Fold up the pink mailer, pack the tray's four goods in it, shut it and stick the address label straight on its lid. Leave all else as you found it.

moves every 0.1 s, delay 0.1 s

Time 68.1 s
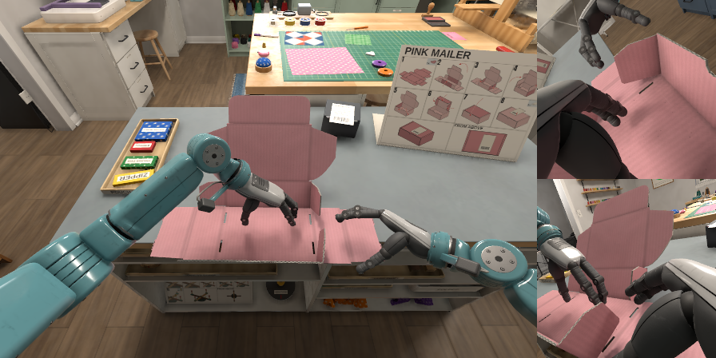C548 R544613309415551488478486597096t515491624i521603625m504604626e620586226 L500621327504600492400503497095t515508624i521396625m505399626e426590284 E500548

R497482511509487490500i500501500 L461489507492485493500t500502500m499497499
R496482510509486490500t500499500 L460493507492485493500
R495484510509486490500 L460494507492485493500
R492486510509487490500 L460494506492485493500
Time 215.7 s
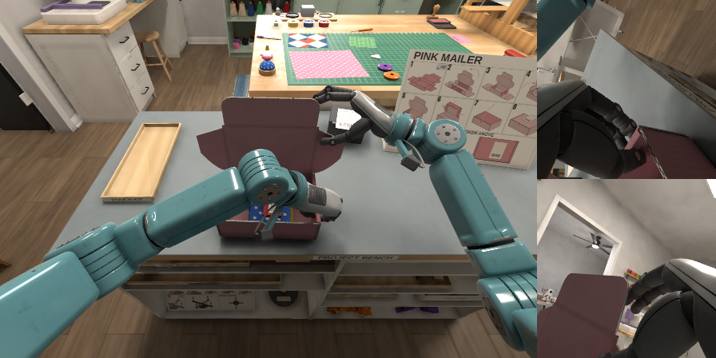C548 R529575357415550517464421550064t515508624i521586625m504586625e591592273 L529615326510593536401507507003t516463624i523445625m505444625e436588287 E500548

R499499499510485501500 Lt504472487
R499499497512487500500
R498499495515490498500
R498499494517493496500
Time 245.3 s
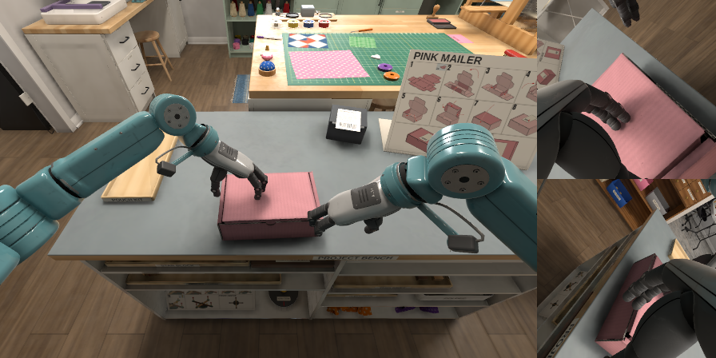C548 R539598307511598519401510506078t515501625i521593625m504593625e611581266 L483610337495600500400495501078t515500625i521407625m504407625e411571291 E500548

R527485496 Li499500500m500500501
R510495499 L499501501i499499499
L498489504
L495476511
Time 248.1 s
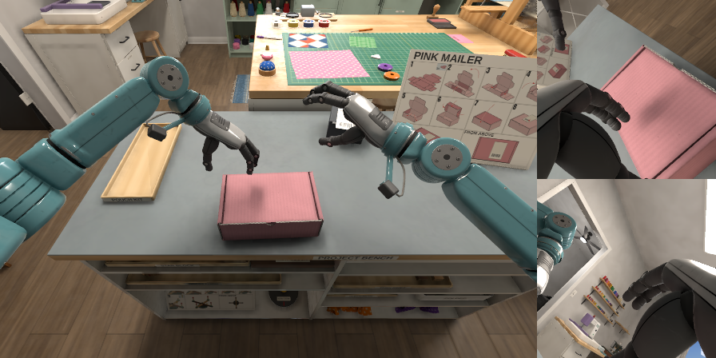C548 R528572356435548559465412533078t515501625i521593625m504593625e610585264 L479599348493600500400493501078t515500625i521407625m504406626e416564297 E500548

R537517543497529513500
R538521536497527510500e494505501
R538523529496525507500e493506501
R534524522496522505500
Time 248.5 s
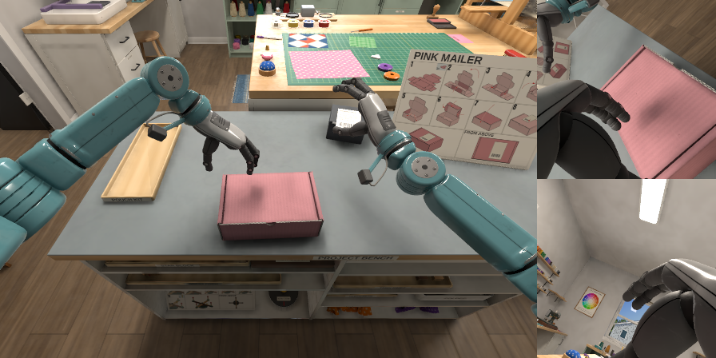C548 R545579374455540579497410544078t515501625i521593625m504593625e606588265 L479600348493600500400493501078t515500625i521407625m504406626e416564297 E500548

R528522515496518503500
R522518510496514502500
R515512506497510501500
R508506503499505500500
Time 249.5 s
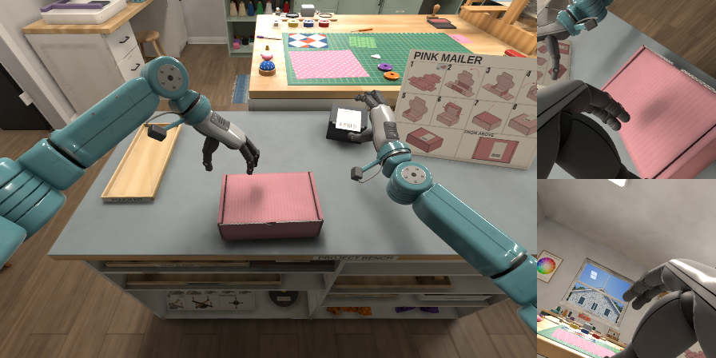C548 R558588381475544586513413548078t515501625i521593625m504593625e603590265 L479599348493600500400493501078t515500625i521407625m504406626e416564297 E500548

R503535515t500509500i500488500m500488500e479511505
R504530515t500509500i500488500m500488500
R505526516t500509500i500488500m500488500
R504525516t500508500i500493500m500490500
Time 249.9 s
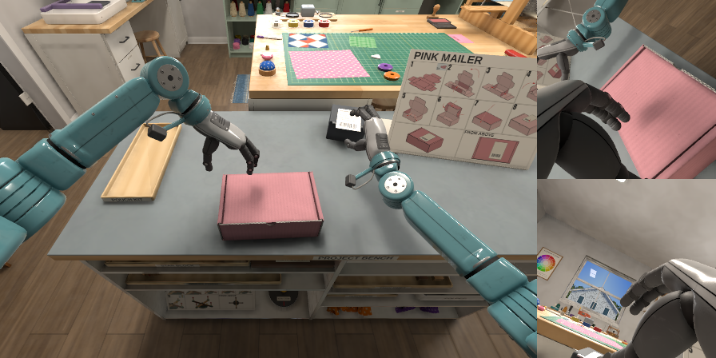C548 R560601387476544586514413548059t515508625i521582625m504582625e595594267 L479599348493600500400493501078t515500625i521407625m504406626e416564297 E500548

R504524516t500508500i500495500m500495500
R504522514t500504500i500499500m500499500
R503513509t500506499i500493499m500496499
Rt500501499i500498500m500498500
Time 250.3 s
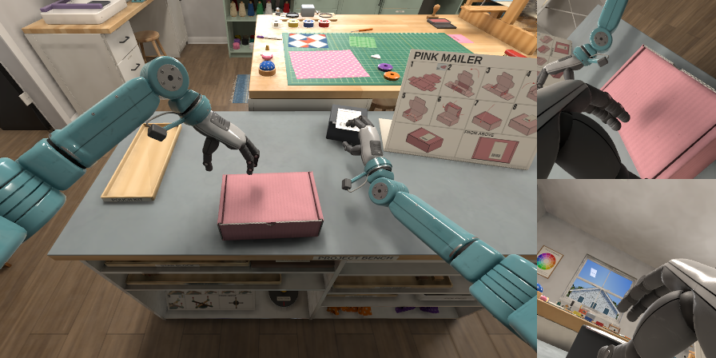C548 R562611393476544587514413548042t515517625i521574625m504574625e590591275 L479599348493600500400493501078t515500625i521407625m504406626e416564297 E500548

R500500500t500504499i500498500m500499500
Rt501514498i500493499m500496499
Rt500501500i500501500m500501500
Rt499498500m500501500
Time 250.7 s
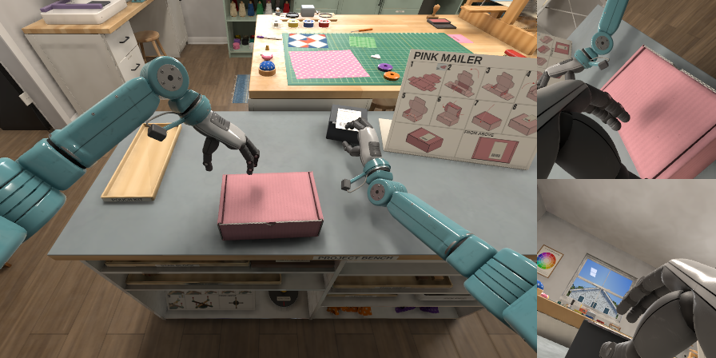C548 R562612394476544587514413548032t516523624i521569625m504571625e589590276 L479599348493600500400493501078t515500625i521407625m504406626e416564297 E500548

R501500504t499495501
R503501511
R504501516
R504501517
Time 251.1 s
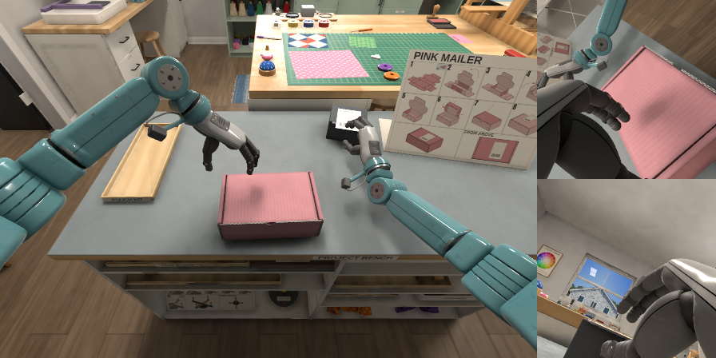C548 R562613396476544587514413548035t515522624i521572625m504572625e588589279 L479599348493600500400493501078t515500625i521407625m504406626e416564297 E500548

R505501517
R505502517
R504501513
R501499506
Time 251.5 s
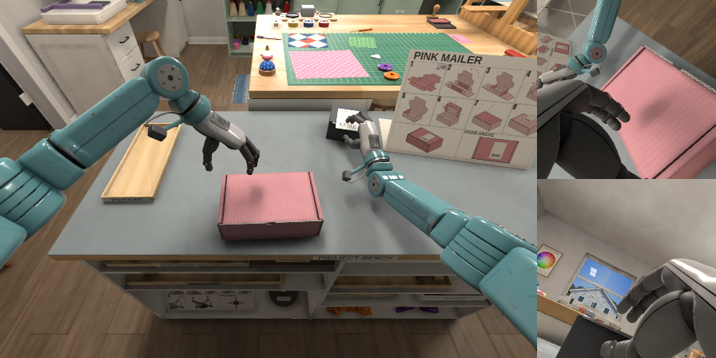C548 R564613403476544587514413548035t515522624i521572625m504572625e579583288 L479599348493600500400493501078t515500625i521407625m504406626e416564297 E500548

hold
hold
hold
hold
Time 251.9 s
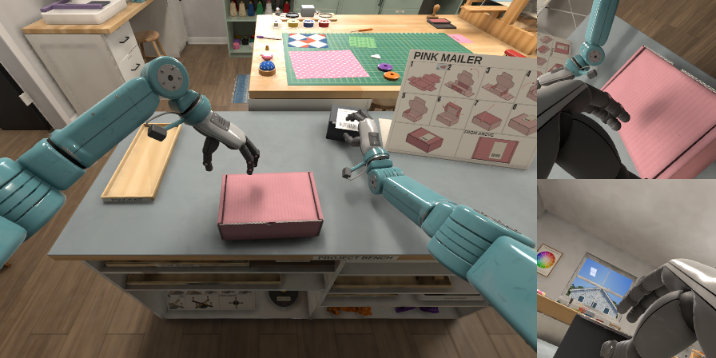C548 R565613405476544587514413548035t515522624i521572625m504572625e576581290 L479599348493600500400493501078t515500625i521407625m504406626e416564297 E500548

Rt500504500i500498500m500498500
Rt500506500i500496500m500496500
Ri500496500m500496500
Rt500505500i500496500m500496500
Rt500504500i500496500m500496500
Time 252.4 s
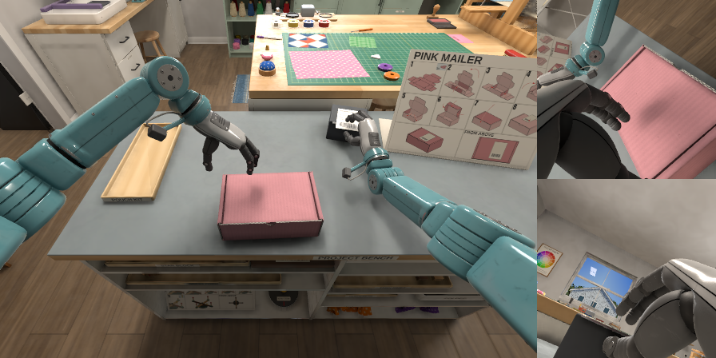C548 R565613405476544587514413548026t515527624i521568625m504568625e576581290 L479599348493600500400493501078t515500625i521407625m504406626e416564297 E500548

Rt500504500i500496500m500496500
Rt500504500i500496500m500496500
Rt500504500i500496500m500496500
Rt500504500i500495500m500496500
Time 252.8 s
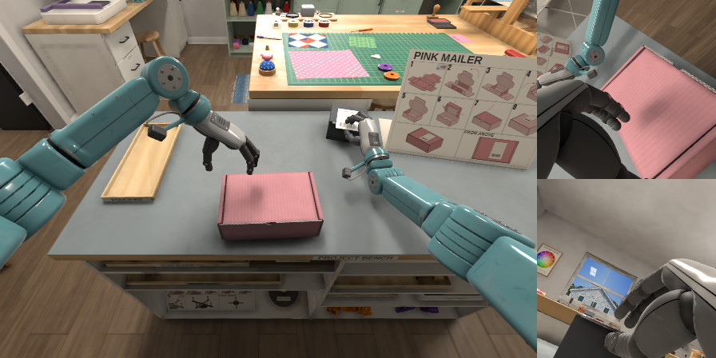C548 R565613405476544587514413548016t515532624i521563625m504563625e576581290 L479599348493600500400493501078t515500625i521407625m504406626e416564297 E500548

Rt500504500i500495500m500495500
Rt500504500i500495500m500495500
Rt500504500i500495500m500495500
Rt500504500i500495500m500495500
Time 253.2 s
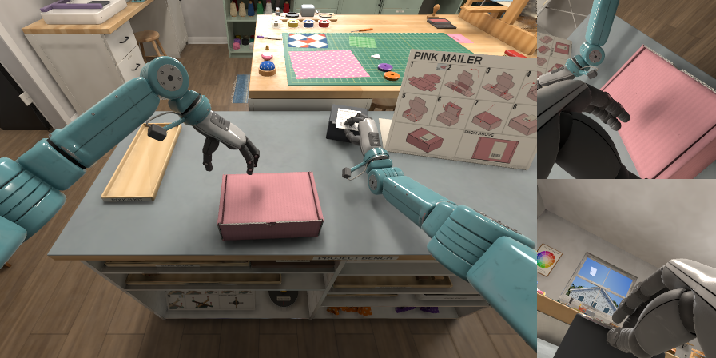C548 R565613405476544587514413548006t516537624i521557625m504557625e576581290 L479599348493600500400493501078t515500625i521407625m504406626e416564297 E500548

Rt499500500i500495500m500500499
Rt500502499i500499499m500499499
Rt500507497i500497498m500497498
Rt501512496i500495497m500495498
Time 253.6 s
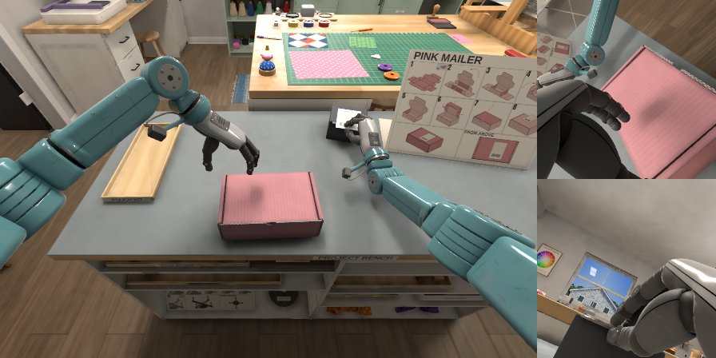C548 R565613405476544587514413548002t515538624i521553625m504557625e576581290 L479599348493600500400493501078t515500625i521407625m504406626e416564297 E500548

Rt501512496i499493498m500494498
hold
hold
Ri500494497
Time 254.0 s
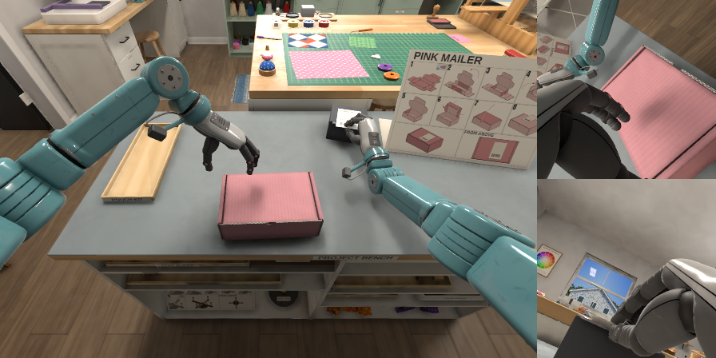C548 R565613405476544587514413548000t515541624i520552625m504557625e576581290 L479599348493600500400493501078t515500625i521407625m504406626e416564297 E500548

hold
Rm501494497
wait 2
R500493500
R500484500
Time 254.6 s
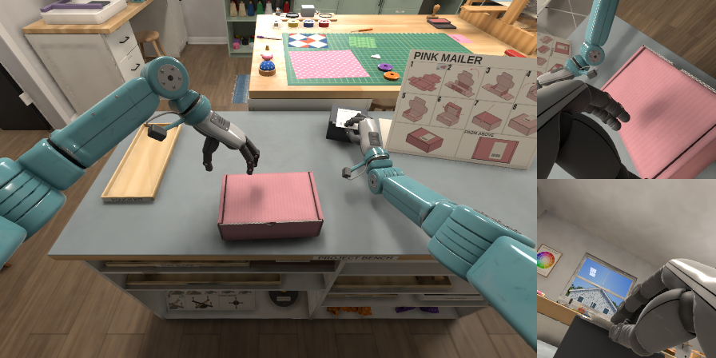C548 R565613405476544587514413548000t516541623i521552624m504556625e576581290 L479599348493600500400493501078t515500625i521407625m504406626e416564297 E500548

R501476500
R501470500
R500465500t500504499i499496499m500498500
R500462499e517501491
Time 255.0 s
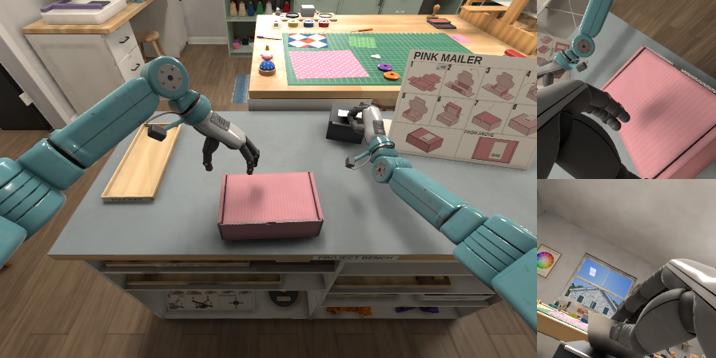C548 R565602405476544586514413548000t516542623i521552624m505554624e585582286 L479599348493600500400493501078t515500625i521407625m504406626e416564297 E500548

R498461497500499500500
R494462493t501505498i500496498
R489471486501498500500t501507498i500495498m500498499e502516486
R485482480501497500500e515506487
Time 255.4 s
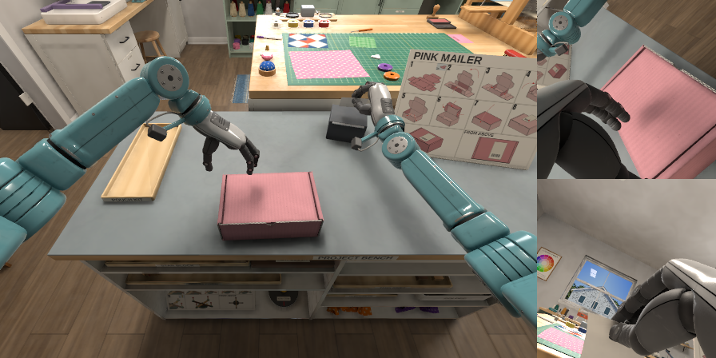C548 R563586403475544586514414548000t515541624i521552625m505554625e589585281 L479600348493600500400493501078t515500625i521407625m504406626e416564297 E500548

R482489476500497500500t501508498i500494498m500497499e523497488
R476496470500497500500t501509497i500493497m500497498
R470500463500496500500t501510496i499492497m500496498
R468502460500495501500i499492497
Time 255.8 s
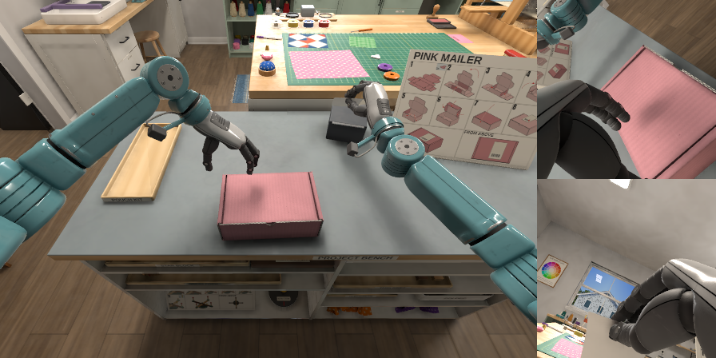C548 R554582391471544585511413548000t516542624i521552625m504554625e597586276 L479599348493600500400493501078t515500625i521407625m504406626e416564297 E500548

R468501460500495501500
R467501460500495501500
R467500460500495501500
R468500460500495501500
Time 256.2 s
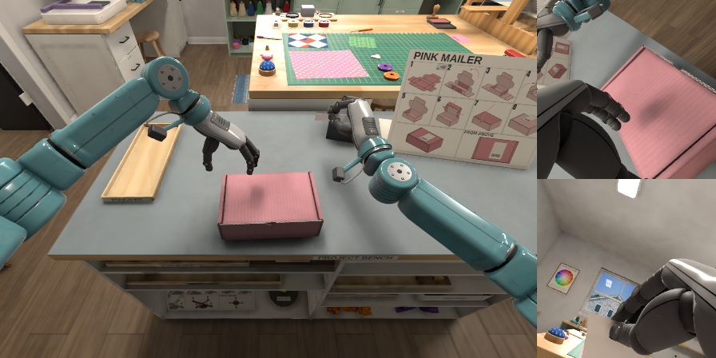C548 R539583374464543583509413549000t515541624i521552625m504553625e602588269 L479600348493600500400493501078t515500625i521407625m504406626e416564297 E500548

R468501460500495501500
R467501460500495500500t501508498i500494498m500497499
R467500460501494500500t501506498i500495498m500498499
R467500461501494501500
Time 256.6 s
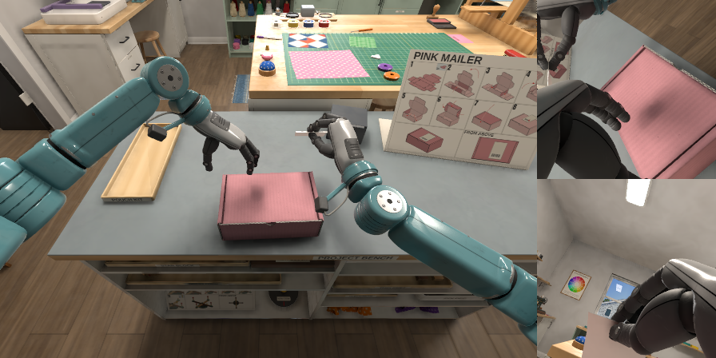C548 R525583357459543580506414550000t516541624i521552625m504553625e602592264 L479600348493600500400493501078t515500625i521407625m504406626e416564297 E500548

R468501461500495501500
R467501460500495501500
R469501462500495501500
R480500475
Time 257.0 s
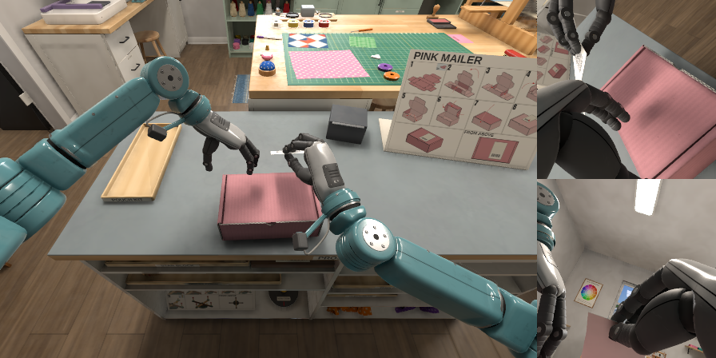C548 R511583339452542577504413550000t516541624i521552625m504553625e599596260 L479600348493600500400493501078t515500625i521407625m504406626e416564297 E500548

hold
R499501499
hold
R500502500
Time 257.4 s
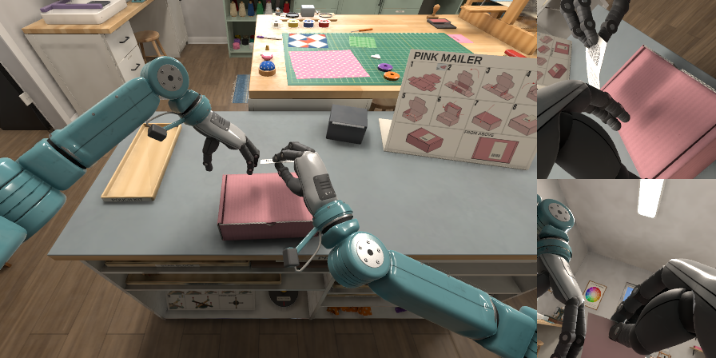C548 R507583335451542576503413550000t516541624i521552625m504553625e597599259 L479600348493600500400493501078t515500625i521407625m504406626e416564297 E500548

R500512501 L498500498500496500500
R500524501 L496499496500492500500
R500527499500499500500 L496499497500493500500
R500524498 L499500499
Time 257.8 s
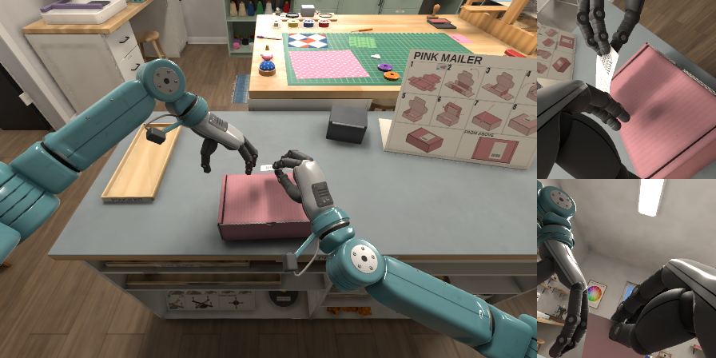C548 R507590335451542576503413550000t516541624i521552625m504553625e596600256 L478599347493600500400493494078t515500625i521407625m504406626e414564296 E500548

R501520496
R500518493
R500517490
R501515490
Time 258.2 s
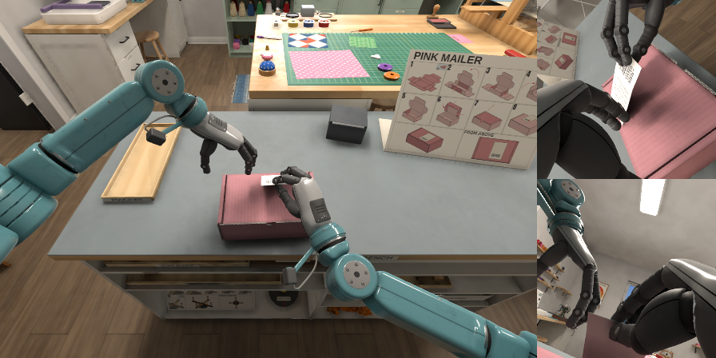C548 R507598333450542576503413550000t516541624i521552625m504553625e596602252 L478599347493600500401493492078t515500625i521407625m504406626e413565295 E500548

R501510493
hold
hold
hold
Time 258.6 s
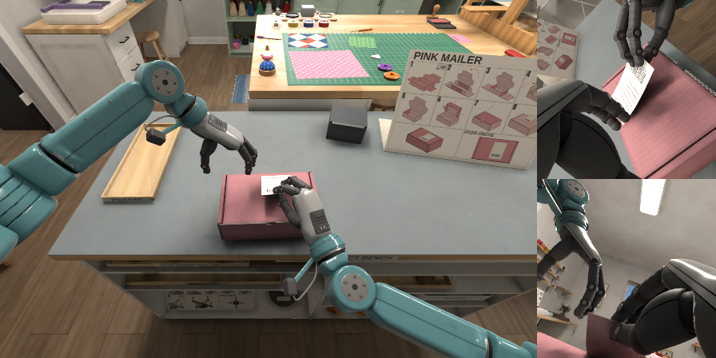C548 R507602330450542576503413550000t516541624i521552625m504553625e596603249 L478599347493600500401493493078t515500625i521407625m504406626e413565295 E500548

hold
hold
L500499500
hold
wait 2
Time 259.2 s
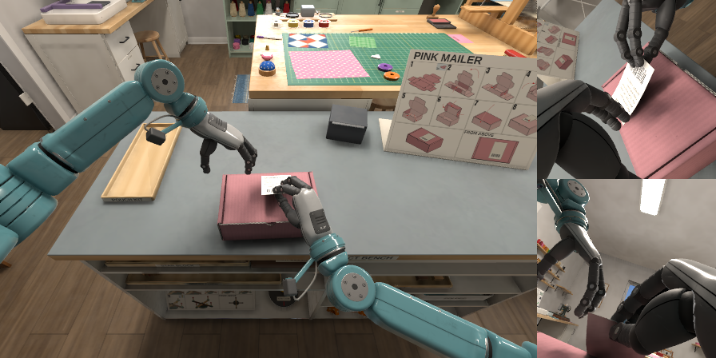C548 R507602330450542576503413550000t516541624i521552625m504553625e596603249 L478599347493600500401493493078t515500625i521407625m504406626e413564295 E500548

R500507495
R500513491
R500516491
R500514494
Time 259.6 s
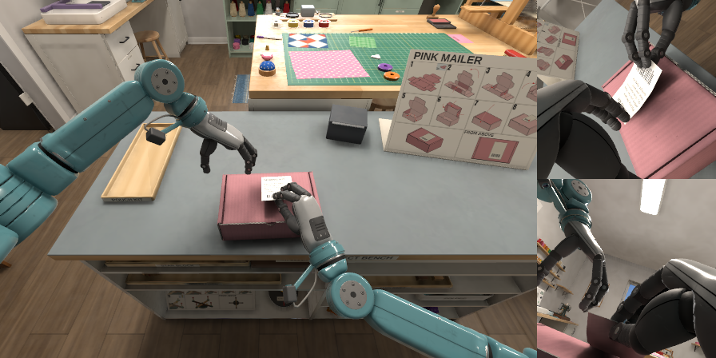C548 R507605328450542576503413550000t516541624i521552625m504553625e596604247 L478599347493600500401493493078t515500625i521407625m504406626e413564295 E500548

R500509497
hold
hold
hold
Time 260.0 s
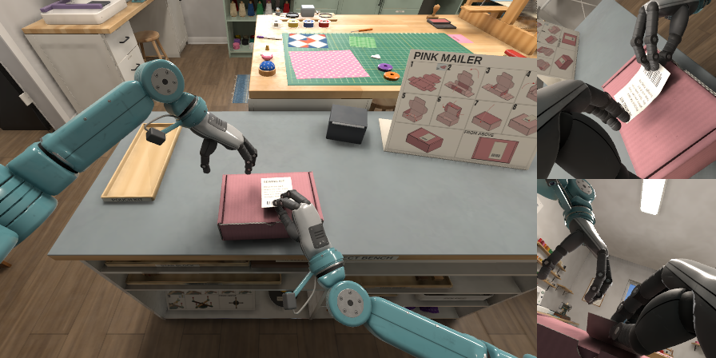C548 R507608327450542576503413550000t516541624i521552625m504553625e595604245 L478599347493600500401493493078t515500625i521407625m504406626e413564295 E500548

L516506497
L532511494
L539514493e522505506
L535515495e521504505
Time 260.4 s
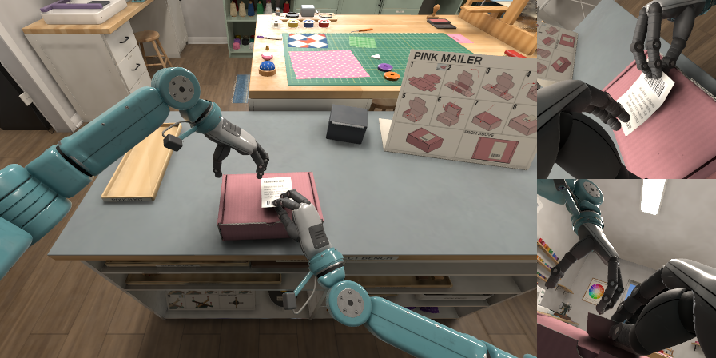C548 R507608327450542576503413550000t516541624i521552625m504553625e595604245 L487602345493600499401493493078t515500625i521407625m504406626e417566296 E500548

L524515496
L513515497
L505515499
L501514500
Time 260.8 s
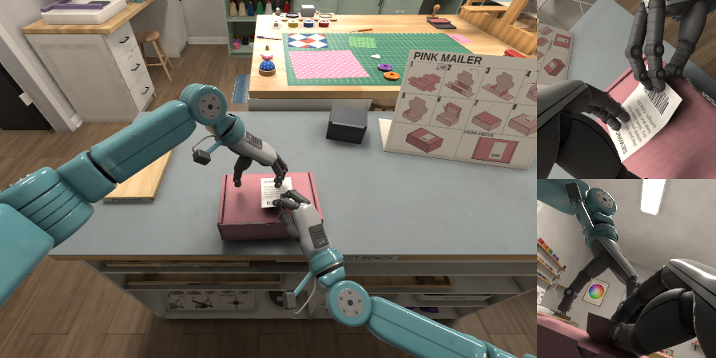C548 R507608327450542576503413550000t516541624i521552625m504553625e595604245 L496609344493600500401493493078t515500625i521407625m504406626e424568297 E500548

L500508500
Lm500499500
L499506500
hold
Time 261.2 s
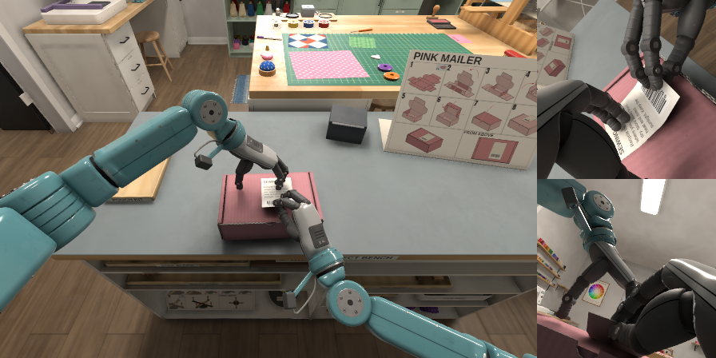C548 R508608327450542576503413550000t516541624i521552625m504553625e595604246 L496610344495600500400495493077t515500625i521407625m504408625e424570297 E500548

Rt501505498i499496498m500499499 Lm500498501
R500498501t500502500i500499500m500499500 Li500499501m500497501
R500496502t500499500i500501500m500501500
R500495503t500499500i500501500m500502500
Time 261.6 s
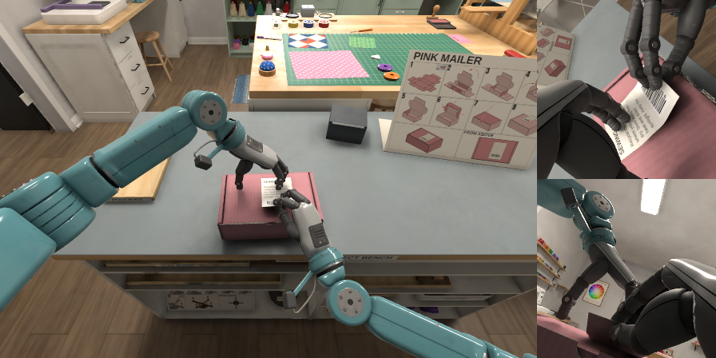C548 R508608327450542576502413550000t515540624i521553625m504553625e595604246 L496610344495600500400495493077t515500625i521408626m504408625e424570297 E500548

R500496503t501498500i500502500m500503500 Li500498500
R500496503t501498500i500503500m500503500 Lm499497501
R500497502t501495499i500507500m500506500 Li500498499m499496500
R500498501t501489499i500511500m500510500
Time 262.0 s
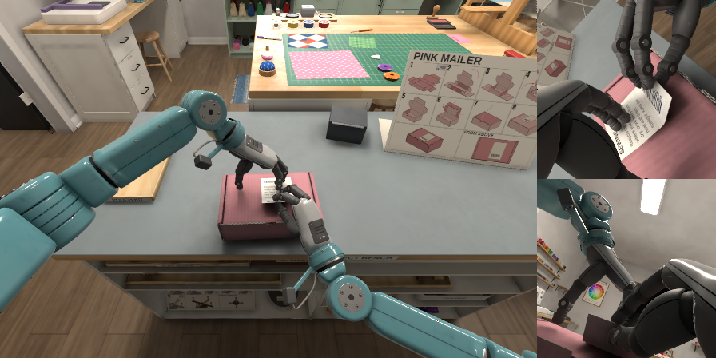C548 R507606329450542576502413550004t515537624i521555625m504557625e595604247 L496610344495600500400495493077t515500625i521408626m504408625e424570297 E500548

R501499501t501488500
Rt501490500m500505501 Li500498500
Rt501494500 Lm499496501
R500500500
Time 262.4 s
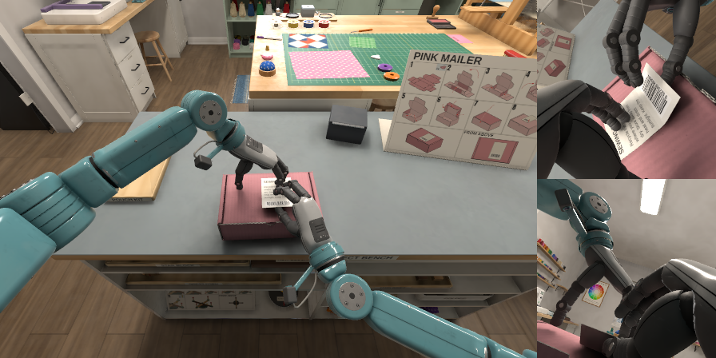C548 R508606329450542576503413550027t515524624i521565625m504566625e596604247 L496610344495600500400495493078t515500625i521407625m504407625e424570297 E500548

R500500499i500501500 Lm499495501
Rt501501500
hold
Rt501503501
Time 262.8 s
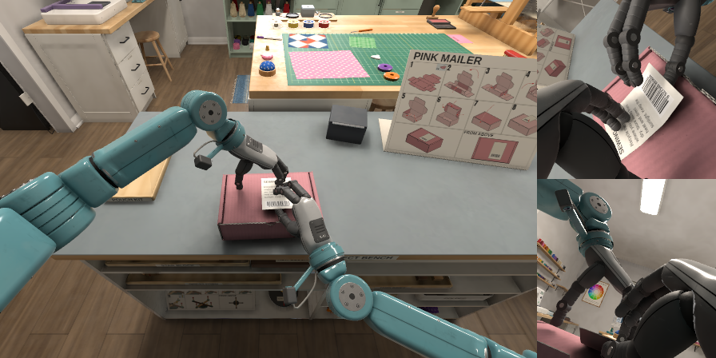C548 R508605328450542576503413550029t515522624i521566625m504566626e596604247 L496610344495600500400495493078t515500625i521407626m504407625e424570297 E500548

R500500499t501503501 Lm500495501
Rt501504501
R500500500t502503500
Rt502503500 Li500499499m500494501
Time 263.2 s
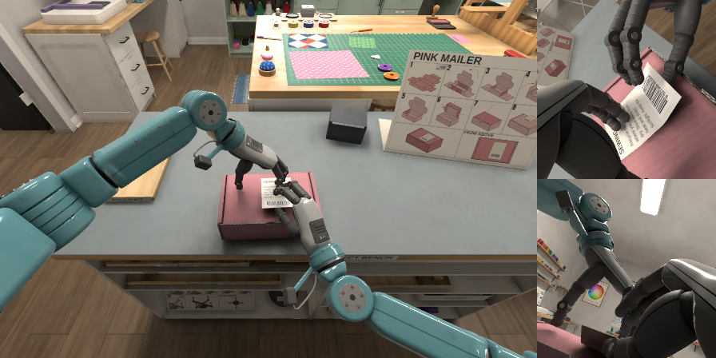C548 R508605328450542576503413550026t515526625i521566625m504566626e596604247 L496610344495600500400495493078t515500625i521406626m504407625e424570297 E500548

R500500500
hold
R500500500t499500500 Li500501500m499494501
Li500501501
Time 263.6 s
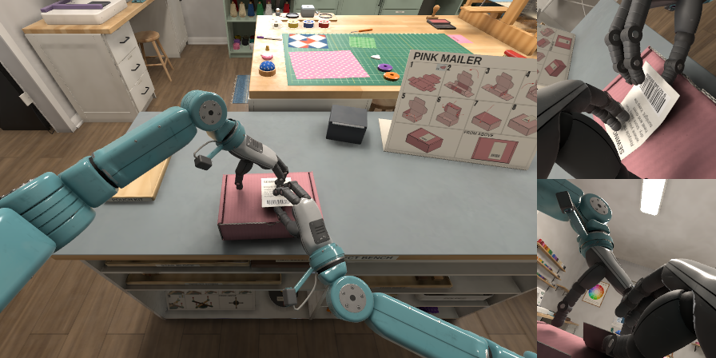C548 R507605328450542576502413550024t516528625i521566625m504566626e596604246 L496610344495600500400495492078t515500625i521405625m504407625e424570297 E500548

R500499500
R501499499 Lm499493501
R501498497
R501497495
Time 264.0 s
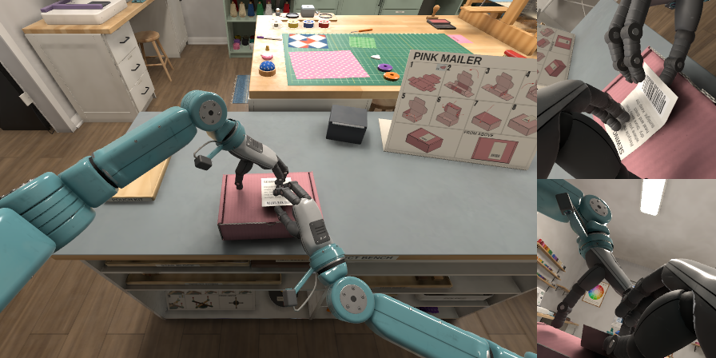C548 R508605327450542576502413550024t515528625i521566625m504566626e596604246 L496610344495600500400495493078t515500625i521406626m504407625e424570297 E500548

R500496493
R500495490
R501494489
R501496493
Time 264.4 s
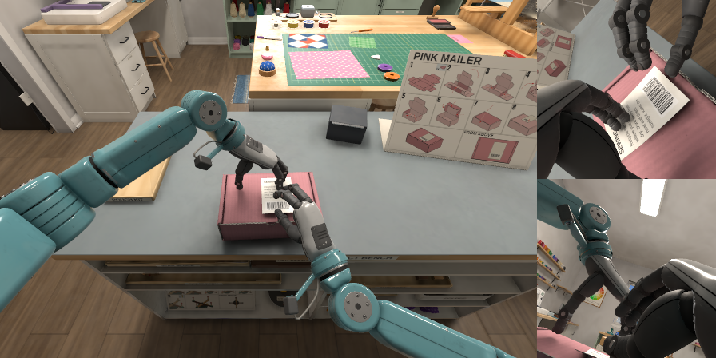C548 R507603323450542576502413550024t515528625i521566625m504566626e597604244 L496610344495600500400495493078t515500625i521406626m504407625e424570297 E500548

hold
Lm500492501
hold
R502498502t500497500i500502501m500502500 L499505499
R511488507t500492500i500508501m500508500 L500499496
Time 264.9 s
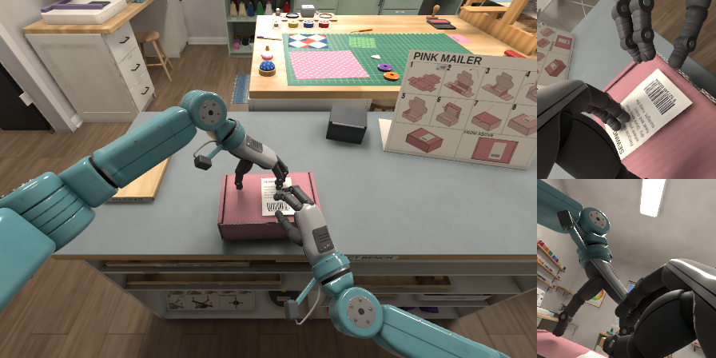C548 R508602322450542576502413550024t515528625i521566625m504566626e597604243 L496610344495600501400495492078t515500625i521406626m504407625e424570297 E500548

R521479512t500487500i500513500m500513500 L500493491
R529478513t500484500i500516500m500516500 L501494485m500497500
R533481512t500482500i500517500m500517500 L500500481m500505499
R536486511t500485500i500514500m500514500 L500508486m500506499
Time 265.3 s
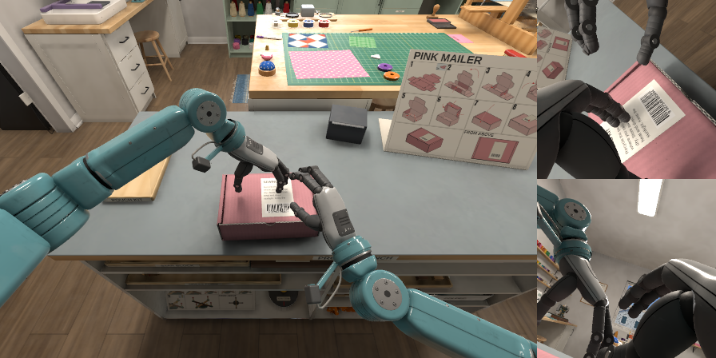C548 R517594326450542576502413550054t515513625i521582626m504582626e604599245 L496608339493600500401493493081t515500625i521406626m504400626e422570296 E500548

R538491512 L500511495m500505500
R539493511t500496499 L500507500
R539493511 L499504499
R538493511 L499498495
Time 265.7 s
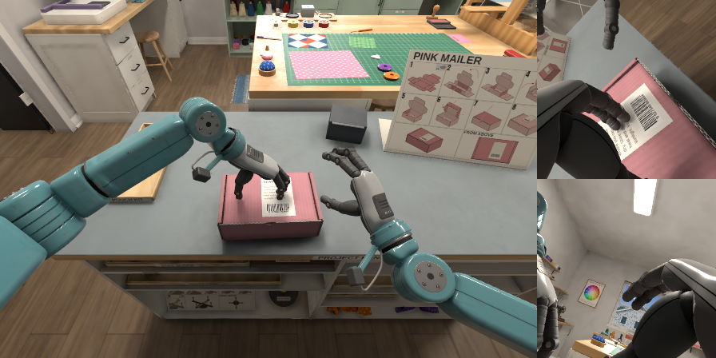C548 R533590331450542576502413550077t515501625i521593626m504593626e616588243 L496610337494600500400494493079t515500625i521406626m504406625e420572295 E500548

R538494511 L499492490m501501501
R539493511 L500493482m501501500
R539493511 L501499477
R538493511 L501508483
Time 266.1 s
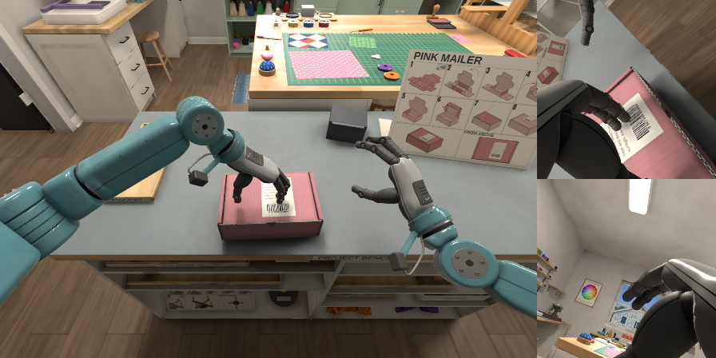C548 R550586336450542576502413550077t515501624i521593626m504593626e625577240 L496608331493600500401493493078t515500625i521406626m504407626e418572294 E500548

R536494510 L500511494
R523496507 L500508499499501500500
L499503500
L496492500
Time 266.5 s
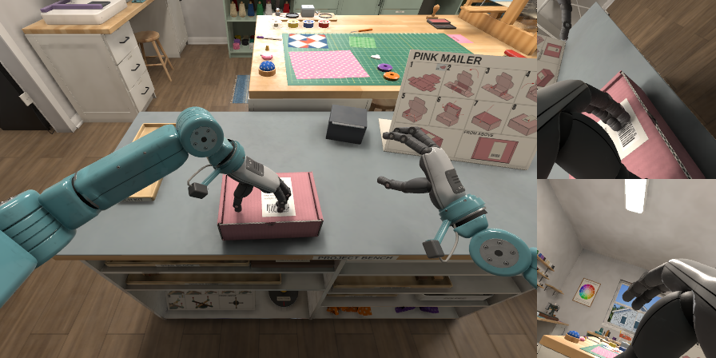C548 R562584339450542576502413550077t515501624i521593626m504593626e630568238 L496611328494600500400494493078t515500625i521406626m504408625e416574292 E500548

L491480500m500499501
L478474499m500499500
L464476499e471485494
L456479498
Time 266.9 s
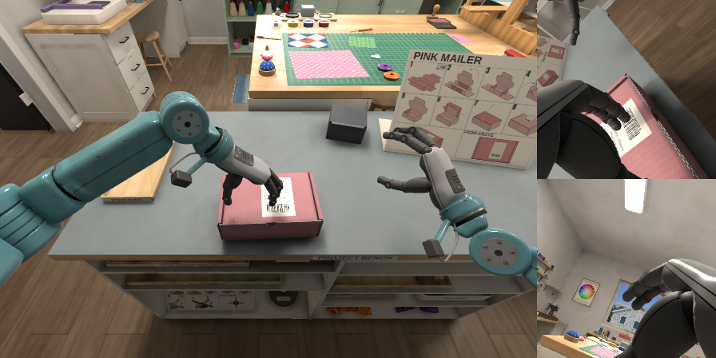C548 R562584339450542576503413550077t515501624i521593626m504593626e630568238 L490603328493600499400493493078t515500625i521406626m504406626e412571292 E500548

L455480499
L455480498m500501500
L455480498
L455481498
